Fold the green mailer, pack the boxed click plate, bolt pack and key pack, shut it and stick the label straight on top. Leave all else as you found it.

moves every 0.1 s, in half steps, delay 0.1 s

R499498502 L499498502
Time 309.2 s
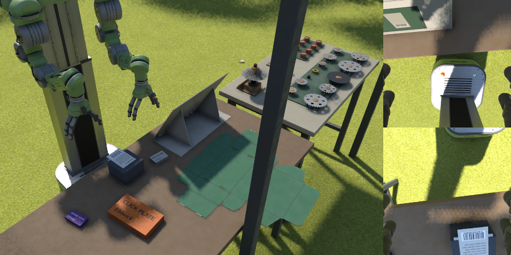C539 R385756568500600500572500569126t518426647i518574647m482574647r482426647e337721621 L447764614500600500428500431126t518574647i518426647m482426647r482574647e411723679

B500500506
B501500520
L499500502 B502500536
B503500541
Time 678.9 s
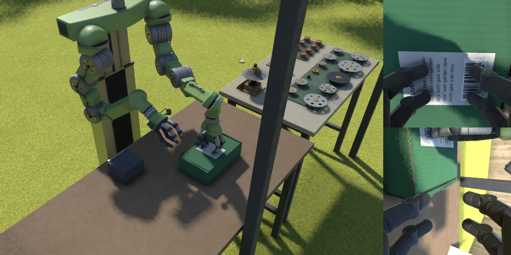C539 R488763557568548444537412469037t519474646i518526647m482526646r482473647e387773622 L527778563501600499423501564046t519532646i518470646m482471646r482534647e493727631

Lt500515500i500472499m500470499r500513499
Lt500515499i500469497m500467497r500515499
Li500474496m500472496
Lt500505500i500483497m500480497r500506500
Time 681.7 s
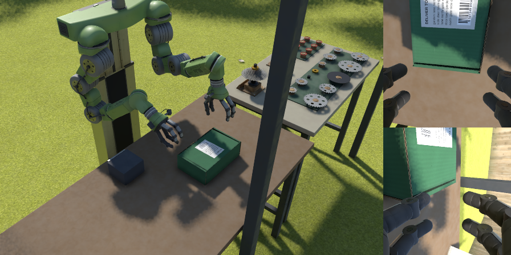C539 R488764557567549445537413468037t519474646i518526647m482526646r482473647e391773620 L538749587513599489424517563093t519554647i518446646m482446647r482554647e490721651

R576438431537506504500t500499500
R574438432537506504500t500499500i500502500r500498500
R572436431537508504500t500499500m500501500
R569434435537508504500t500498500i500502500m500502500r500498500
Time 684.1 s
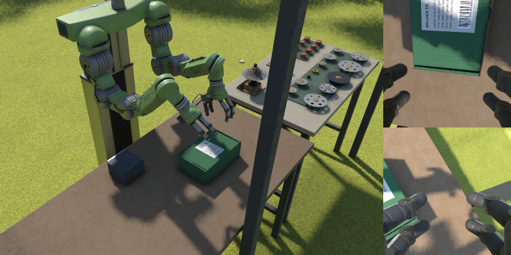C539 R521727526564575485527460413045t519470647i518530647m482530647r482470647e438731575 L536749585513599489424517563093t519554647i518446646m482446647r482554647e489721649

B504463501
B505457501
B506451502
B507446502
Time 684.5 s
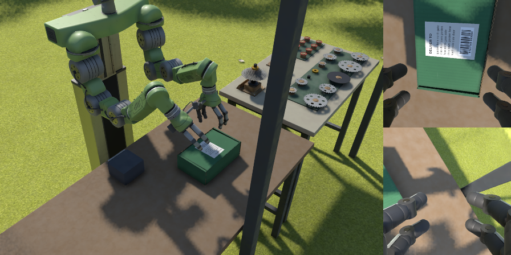C539 R511727510564575486527460413045t519470647i518530647m482530647r482470647e428731559 L526749569513599489424517562093t519554647i518446646m482446647r482554647e478721633

B508441501
B508437501
B508434502
B508432502
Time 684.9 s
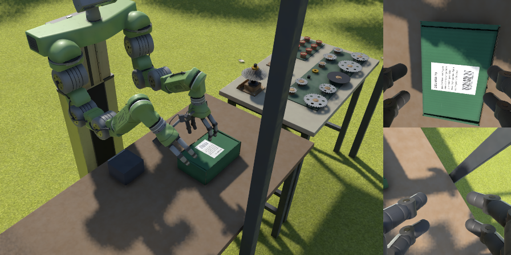C539 R498727489564575486528460413045t519470647i518530647m482530647r482470647e414731537 L513749548513599489423517562093t519554647i518446646m482446647r482554647e464721612

B508430502
B508429502
B509430502
B509431502
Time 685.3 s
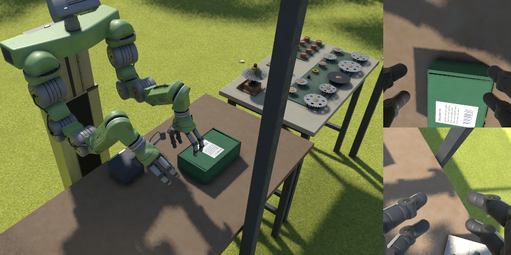C539 R484727468564575486528460413045t519470647i518530647m482530647r482470647e403731519 L499749527513599489423517562093t519554647i518446646m482446647r482554647e452721594

B509433502
B508436502
B507439501
B506443501
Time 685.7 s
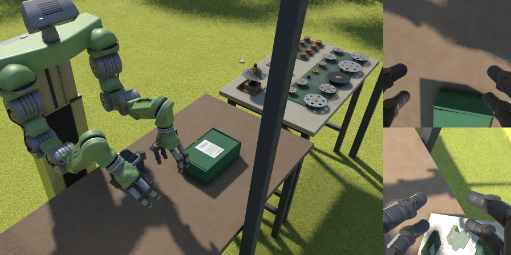C539 R469728442565575487529460413045t519470647i518530647m482530647r482470647e385731490 L483749501514599490423517561093t519554647i518446646m482446647r482554647e434721565

B506449501
B506455501
B505461501
B504468501
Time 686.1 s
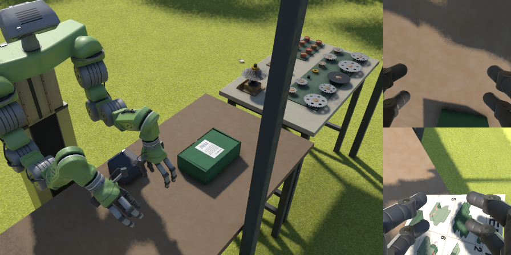C539 R459727425565575487529460413045t519470647i518530647m482530647r482470647e375731474 L473749485514599490423517561093t519554647i518446646m482446647r482554647e424721549

B503475501
B502483501
B501490501
hold
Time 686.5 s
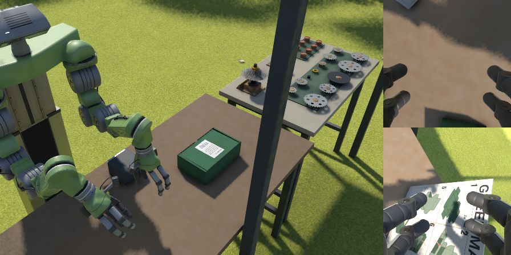C539 R455727419565575487529460413045t519470647i518530647m482530647r482470647e371731467 L469749479514599490422517561093t519554647i518446646m482446647r482554647e420721542

hold
hold
hold
hold
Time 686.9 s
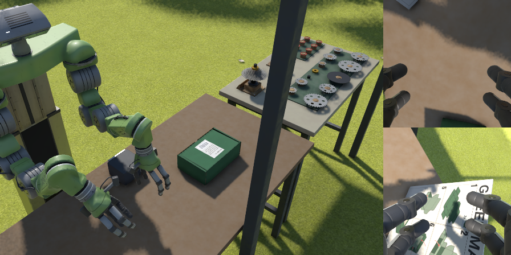C539 R455727420565575487529460413045t519470647i518530647m482530647r482470647e371731467 L469749479513599490422517561093t519554647i518446646m482446647r482554647e420721542

R463478473518506504500t500499500m500501500
R429460448535514510500i500501500r500499500
R410448434545518511500
R414456435547518512500t500499500m500501500r500498500
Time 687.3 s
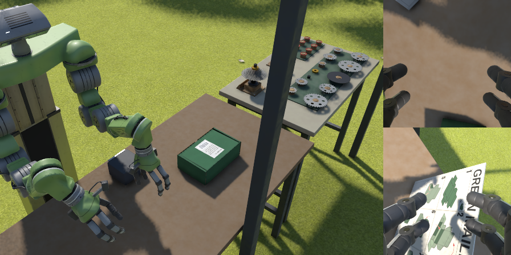C539 R446723413561579495525475406046t519469647i518531647m482531647r482469647e369724462 L469749479513599490422517561093t519554647i518446646m482446647r482554647e420721542

R424472436547516510500i500501500m500501500r500499500
R433490442550518508500t500499500i500501500m500502500r500499500e475426437
R446510448552518509500t500499500m500501500r500499500
R455524453552518507500t500499500i500502500m500501500
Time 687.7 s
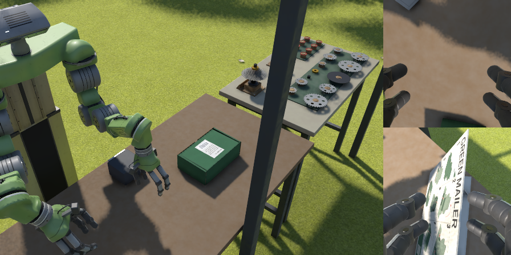C539 R431718400556581517514511402047t519468647i518532647m482532647r482468647e362706450 L469749479514599490422517561093t519554647i518446646m482446647r482554647e420721542

R465540459553516505500t500499500m500501500r500499500e490494431
R474542464550516502500i500501500e493512434 Le503504497
R486532480531510502500e497512459 Le503504497
R495510496
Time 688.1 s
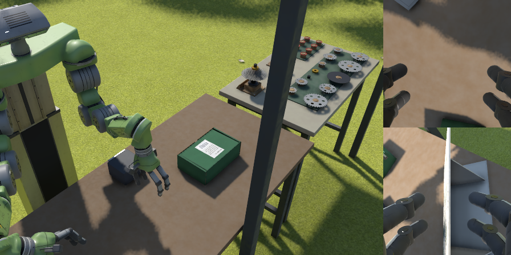C539 R424726391557572540502548412050t519467646i518533647m482533646r482467647e359701436 L469749478514599490423517561093t519554647i518446646m482446647r482554647e420721542

R498500506500502500500
hold
hold
hold
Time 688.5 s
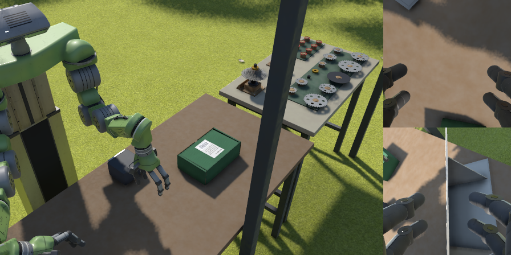C539 R424726392557572540501548412050t519467646i518533647m482533646r482467647e359701436 L469749479514599490422517561093t519554647i518446646m482446647r482554647e420721542

hold
hold
hold
hold
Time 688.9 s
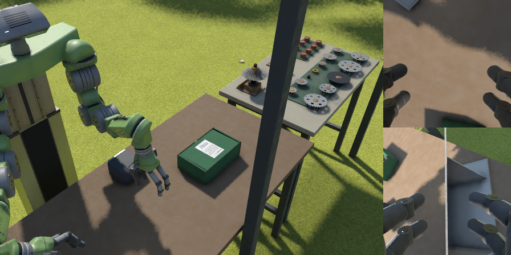C539 R424726391557572540501548412050t519467646i518533647m482533646r482467647e359701436 L469749479514599490422517561093t519554647i518446646m482446647r482554647e420721542

R505514516t500502500i500497500m500497500r500503500
R510532527t500509498i500487497m500487497r500513497e506550513 Le503498497
R515544530t500505500i500495500m500495500r500505500
R514542528t500505499i500493499m500493499r500507499
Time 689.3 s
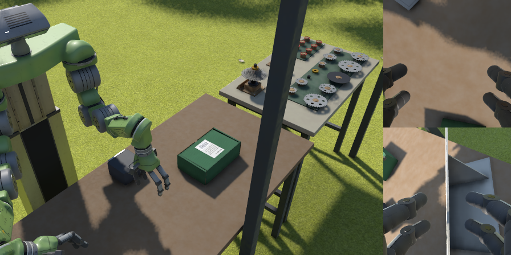C539 R426731394557572540501548412038t519472646i518526645m482526645r482474645e360706437 L469749479514599490422517561093t519554647i518446646m482446647r482554647e420721542

R516538529t500511497i500484496m500485496r500516496
R512538527t500503501i500497501m500497501r500503501
R508524520t500499501i500502501m500503501r500498501
R503510510t500502500i500497500m500496500r500503500
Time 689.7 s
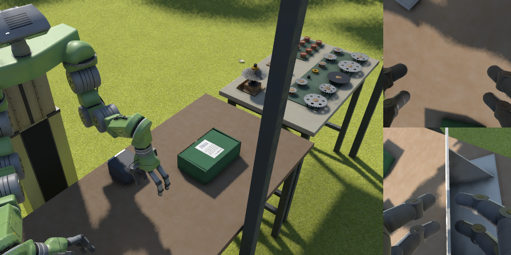C539 R429739399557572540501548412023t519479645i518518645m482518645r482482645e360715441 L469749479514599490422517561093t519554647i518446646m482446647r482554647e420721542

R501500504t500500501i500503501m500502501r500497501
Rm500502501
Rt500499501i500501501m500501501r500500501
Rt500504501i500496501m500497501r500504501
Rt500505500i500496500
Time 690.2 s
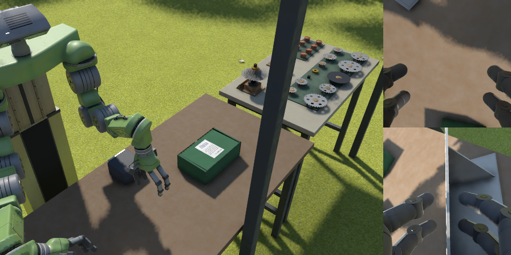C539 R429740400557572540501548412027t519478647i518521646m482521646r482480646e361717442 L469749479514599490422517561093t519554647i518446646m482446647r482554647e420721542

Rt500505500i500495500m500496500r500505500
Rt500506500i500495500m500495500r500506500
Rt500505500i500495500m500495500r500506500
Rt500505500i500495500m500495500r500506500
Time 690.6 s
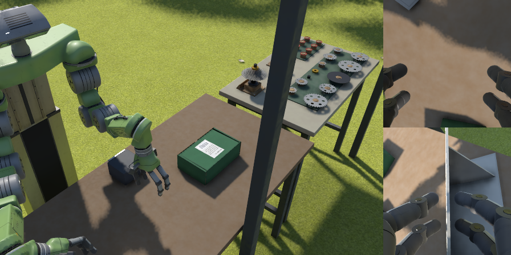C539 R429740400557572540501548412015t519484647i518516647m482516647r482485647e361717442 L469749479514599490422517561093t519554647i518446646m482446647r482554647e420721542

Rt500506500i500495500m500495500r500506500
Rt500506500i500495500m500495500r500506500
Rt500506500i500495500m500495500r500506500
Rt500505500i500497500m500495500r500501500
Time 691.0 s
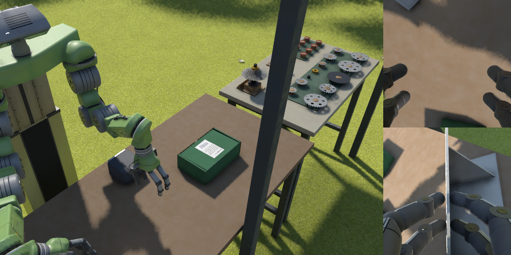C539 R429740400557572540501548412003t519491647i518510647m482510647r482492647e361717442 L469749479514599490422517561093t519554647i518446646m482446647r482554647e420721542

Rt500502499i500497499m500498499r500504498
Rt500510494i500484492m500485492r500517491
Rt500518489i500472484m500473484r500529483
Rt500524485i500465477m500467478r500535476
Ri500466478
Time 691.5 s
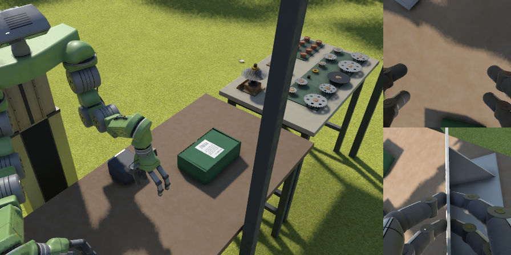C539 R429740400557572540501548412000t519495646i518508646m482507646r482495646e361717442 L469749479514599490422517561093t519554647i518446646m482446647r482554647e420721542

Rt500522487
R499496504r500533478
R498494506
hold
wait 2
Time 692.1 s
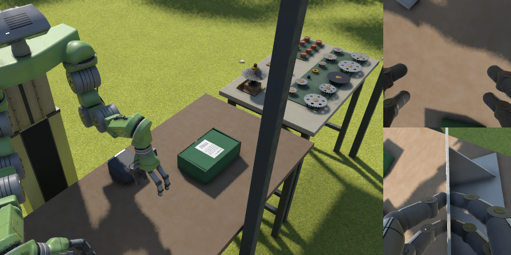C539 R429740400557572540501548412000t519495646i518508646m482507646r482495646e360716442 L469749479514599490422517561093t519554647i518446646m482446647r482554647e420721542

R500490519 L540492537492520497500
R501484534 L580486569487542494500
R502480545497502501500 L605482590484552492500
R502478545 L605484590484554492500
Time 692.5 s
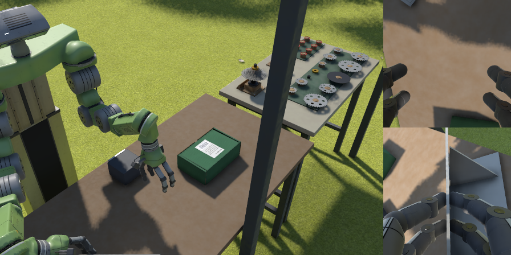C539 R429738403557572539501547412000t519495646i518508646m482508646r482495646e360717446 L479747487514597482436523573093t519554647i518446646m482446647r482554647e426724549

R501478540 L603494588483556494500
R502478539 L600504585482556496500
R501474534 L599508582482556498500
R501466530 L590508577484552499500
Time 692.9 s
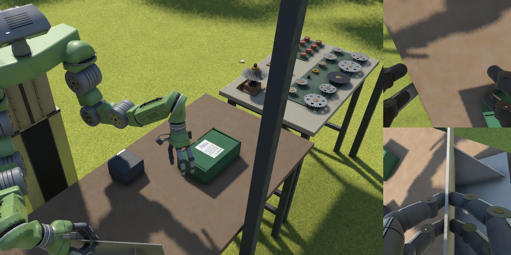C539 R430734412557573538500546411000t519495646i518507646m482507646r482495646e359717451 L501746504506594466469534588093t519554647i518446646m482446647r482554647e439725558

R501452522e504474501 L559504551488532498500
R504438518e510466497 L520502522
R516424539502502501500e514464509 L497498503501502498500
R532416568502506501500
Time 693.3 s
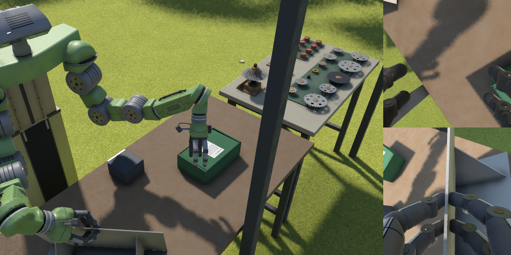C539 R431726415557573538500546411000t518495646i518507646m482507646r482495646e360713452 L511748512498591458486541590093t519554647i518446646m482446647r482554647e446724562

R550418582502506501500
R568426580501506498500
R588438570501506498500
R600448559 L500500500
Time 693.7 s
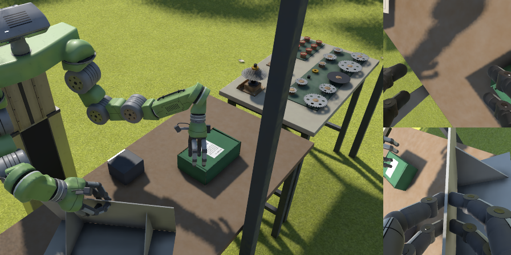C539 R441710430558573536496547412000t518495646i518507646m482507646r482495646e365706459 L510747512499591459487540591093t519554647i518446646m482446647r482554647e446723562

R606454555500504500500e574478506
R599456550501506498500e571478507
R562468534e544484507 Le503502499
R520484515
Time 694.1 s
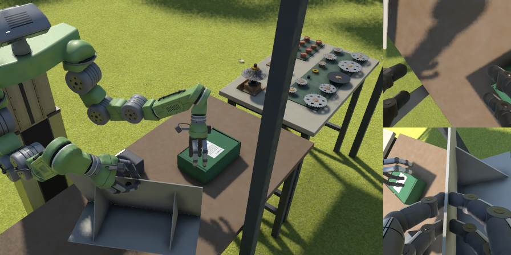C539 R462701441559573534493547412000t518495646i518507646m482507646r482495646e379701461 L511748512499591459487540591093t519554647i518446646m482446647r482554647e446723562

hold
hold
hold
hold
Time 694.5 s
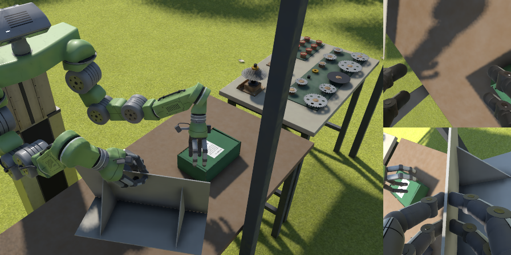C539 R465699443560572534493547412000t518495646i518507646m482507646r482495646e380700462 L511747512499591459487540591093t519554647i518446646m482446647r482554647e446724562

R498500499
R497500497
hold
hold
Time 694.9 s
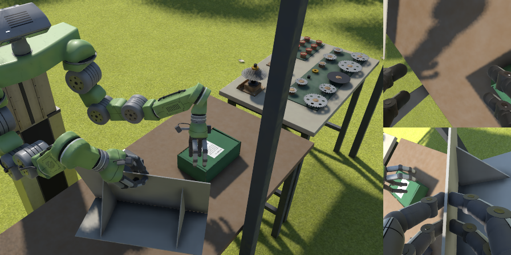C539 R466700443560572534493547412000t518495646i518507646m482507646r482495646e380700462 L511748512499591459487540591093t519554647i518446646m482446647r482554647e446724562

hold
hold
B500501500
B498505500
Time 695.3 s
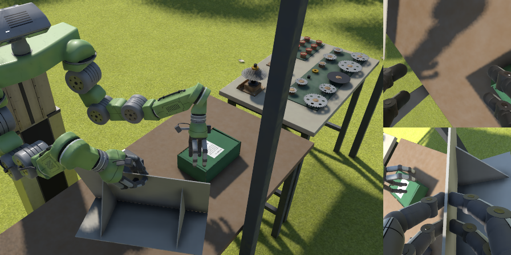C539 R465699442560572534493547412000t518495646i518507646m482507646r482495646e380700462 L511747512499591459487540591093t519554647i518446646m482446647r482554647e446724562

B496512500
B494521500
B491530499
B489537499
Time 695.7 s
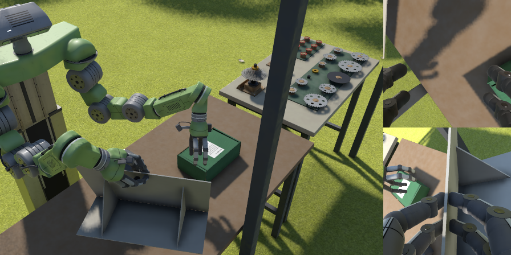C539 R466700445560572534493547412000t518495646i518507646m482507646r482495646e382700466 L512747515499592460487540591093t519554647i518446646m482446647r482554647e447724566

B487543499
B485549500
B483555499
B482560499
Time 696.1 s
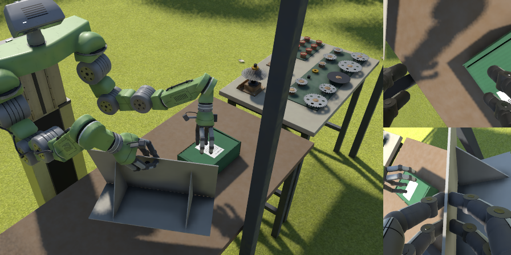C539 R473699463560572534493547412000t518495646i518507646m482507646r482495646e388700482 L519747533499591459487540591093t519554647i518446646m482446647r482554647e454724582

B481563499
B480567499
Rt500523485m500468480 B479568499
B479569499
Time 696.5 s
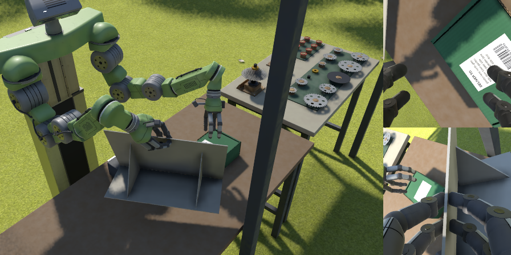C539 R484699491560572533492547412000t518495646i518507646m482507646r482495646e401700514 L530747560498591459487540591093t519554647i518446646m482446647r482554647e467724614

B479568499
B479568498
B480566499
B481563499
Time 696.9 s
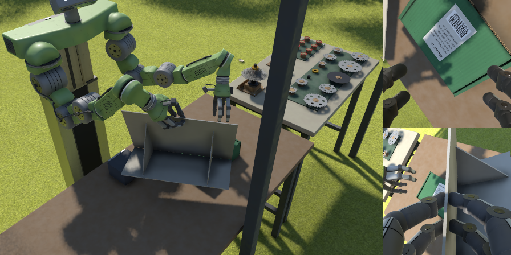C539 R494699515560572533492547412000t518495646i518507646m482507646r482495646e409700535 L540748584498591459487540591093t519554647i518446646m482446647r482554647e475724634

B482559499
B483554499
B485548499
R492498497 B488541499
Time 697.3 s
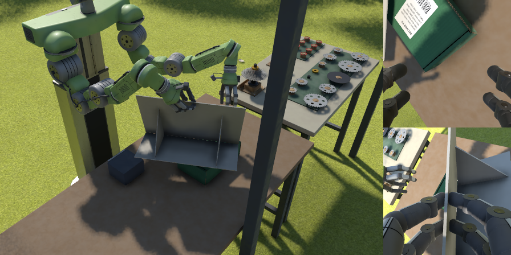C539 R504699539560573533492547412000t518495646i518507646m482507646r482495646e418700559 L550748608498591459488540591093t519554647i518446646m482446647r482554647e485724658

B490535499
B492528500
B494520500
B496511500
